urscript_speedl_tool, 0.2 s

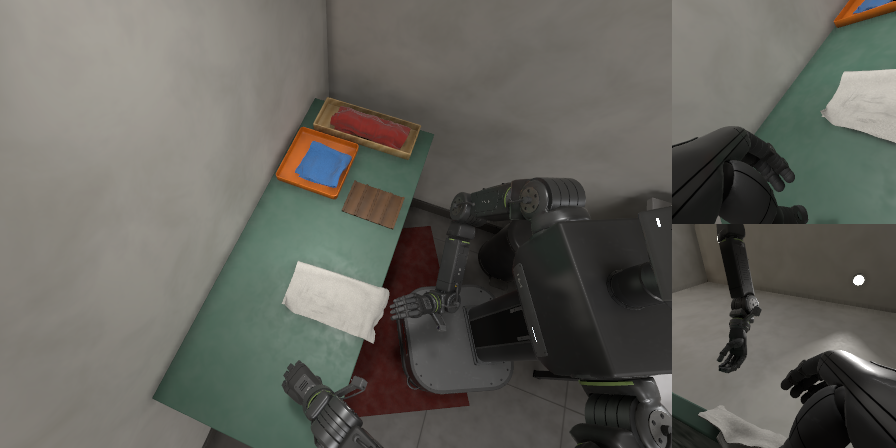R 163 984 131, -96 11 -26, -11 -99 -3, 66, tips 12 0 105, 17 78 105, 3 79 105, -11 79 103, -23 79 90. L -69 836 -22, -1 100 0, 76 0 -65, 22, tips 13 -22 104, 18 -56 105, 3 -57 105, -10 -57 103, -23 -58 92. Base. Camera 1783, 0 92 39, 100 1 0

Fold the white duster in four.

speedl(in_tool([0.001, -0.004, -0.004, -0.04, -0.02, 0.01]), a=5) # right
rq_move(46) # right
set_thumb([0.000, 0.000, 0.000]) # right
set_index([0.000, 0.000, 0.000]) # right
set_middle([0.000, 0.000, 0.000]) # right
set_ring([0.000, 0.000, 0.000]) # right
set_little([0.000, 0.000, 0.000]) # right
speedl(in_tool([-0.001, 0.001, 0.000, 0.00, 0.00, 0.00]), a=5) # left
rq_move(186) # left
set_thumb([0.000, 0.000, 0.000]) # left
set_index([0.000, 0.000, 0.000]) # left
set_middle([0.000, 0.000, 0.000]) # left
set_ring([0.000, 0.000, 0.000]) # left
set_little([0.000, 0.000, 0.000]) # left
set_base([0.000, 0.000, 0.00])
